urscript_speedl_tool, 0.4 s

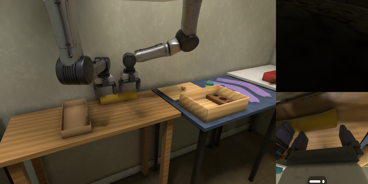R -50 379 895, 0 100 0, 92 0 40, 94. L -189 393 866, 1 100 0, 92 -1 40, 94. Base. Camera 1203, 0 41 91, 100 0 0

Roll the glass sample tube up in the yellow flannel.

speedl(in_tool([-0.051, 0.082, -0.052, 0.00, 0.00, 0.00]), a=5) # right
rq_move(0) # right
speedl(in_tool([-0.025, 0.040, -0.038, 0.00, 0.00, 0.32]), a=5) # left
rq_move(38) # left
set_base([0.000, 0.000, 0.000])
